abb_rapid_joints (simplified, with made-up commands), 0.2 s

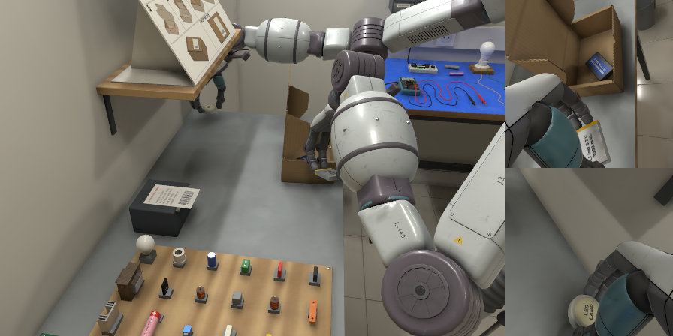R joints 73 21 -35 47 64 -63 -42, 939 -229 851, 0 1 -100, 71 71 0, 48, tips 22 22 154, 30 92 155, 6 90 154. L joints 40 42 -40 140 40 -101 17, 431 136 925, -14 30 -94, -71 64 31, 61, tips 21 -18 154, 30 -98 154, 6 -100 155. Torso joints 514. Base. Camera 300 970 1467, 31 -78 -55, -93 -36 -1
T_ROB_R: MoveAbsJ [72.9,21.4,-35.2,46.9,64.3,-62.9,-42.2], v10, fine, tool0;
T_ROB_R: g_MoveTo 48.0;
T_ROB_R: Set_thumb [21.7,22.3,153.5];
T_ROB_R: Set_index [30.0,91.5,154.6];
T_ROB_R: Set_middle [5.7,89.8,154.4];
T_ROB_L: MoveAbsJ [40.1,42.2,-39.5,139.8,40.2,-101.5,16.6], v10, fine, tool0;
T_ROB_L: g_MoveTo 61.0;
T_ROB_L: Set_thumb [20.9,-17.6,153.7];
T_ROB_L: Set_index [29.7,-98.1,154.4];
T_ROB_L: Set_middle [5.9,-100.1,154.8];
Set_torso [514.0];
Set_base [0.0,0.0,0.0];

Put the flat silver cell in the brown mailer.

T_ROB_R: g_MoveTo 33.4;
T_ROB_R: Set_thumb [23.7,32.3,151.5];
T_ROB_R: Set_index [29.8,84.6,153.6];
T_ROB_R: Set_middle [6.7,86.8,152.3];
T_ROB_L: MoveAbsJ [39.1,36.8,-44.2,142.4,31.1,-104.0,23.3], v300, fine, tool0;
T_ROB_L: g_MoveTo 46.2;
T_ROB_L: Set_thumb [20.6,-27.5,153.0];
T_ROB_L: Set_index [29.7,-94.1,154.0];
T_ROB_L: Set_middle [6.0,-95.3,154.1];
